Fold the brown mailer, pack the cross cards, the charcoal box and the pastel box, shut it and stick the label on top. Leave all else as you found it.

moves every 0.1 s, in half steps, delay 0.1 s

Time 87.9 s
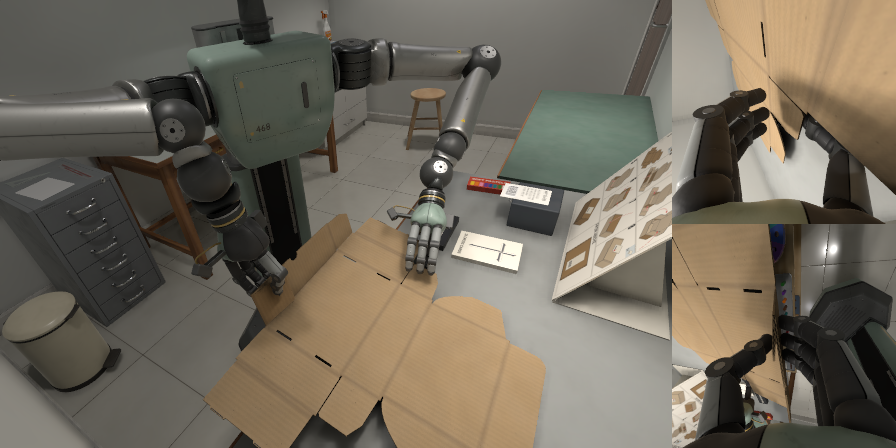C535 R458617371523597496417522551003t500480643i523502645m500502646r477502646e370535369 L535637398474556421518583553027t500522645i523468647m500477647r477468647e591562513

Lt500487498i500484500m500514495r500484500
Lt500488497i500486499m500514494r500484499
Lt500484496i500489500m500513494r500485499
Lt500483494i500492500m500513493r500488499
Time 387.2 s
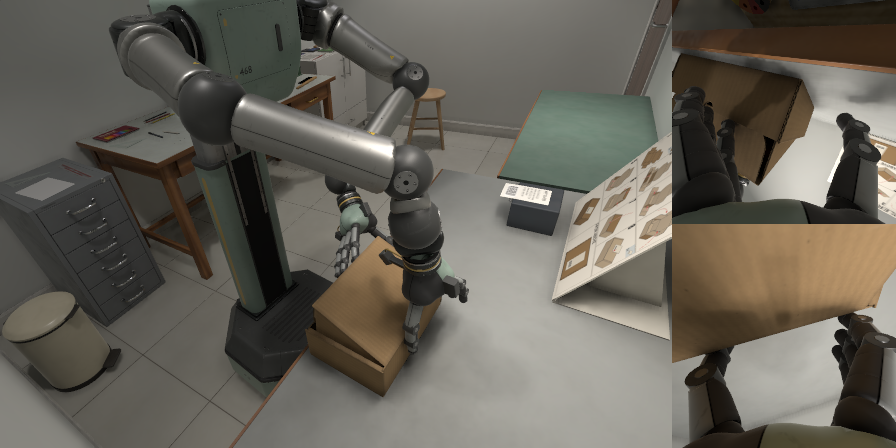C535 R533635363519598507566482573119t500431645i523567646m500567646r477567646e453537381 L511639407531552420582528550126t500572643i523411639m500413641r477430650e544569513

R511456491 L470482531t500493501i500521506m500519504r500504497
R507436493500502500500 L469480541496494502500t500490500i500515502m500514501r500507498
R492428499 L477482546489490505500t500492500i500512500m500511500r500509499e493506491
R469432509497500506500 L486486549483484510500t500494500i500511500m500511500r500510499e484530502
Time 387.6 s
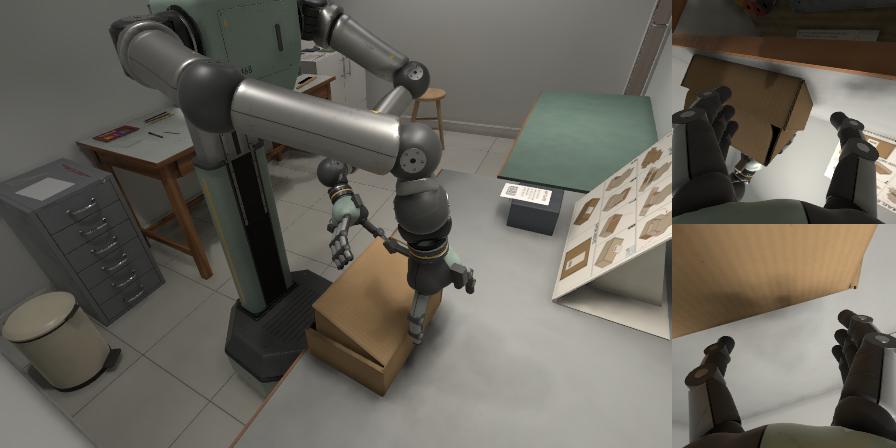C535 R534625361519598506567482572119t500431645i523567646m500567646r477567646e454533381 L506636414532551420580530552110t500564645i523436647m500436647r477437647e544568512

R445442520495494509500 L492490553478478516500i500511500m500511500r500510500e472556519
R430454532494490513500e459462473 L500492554476474517500t500496500i500511500m500511500r500511500e461574540
R423462538494488515500e460456479 L510490555474474517500t500495500i500511500m500511500r500511500e459578560
R423468540494486515500e469444486 L530490556474474515500t500493499i500511500m500511500r500512500e469564577
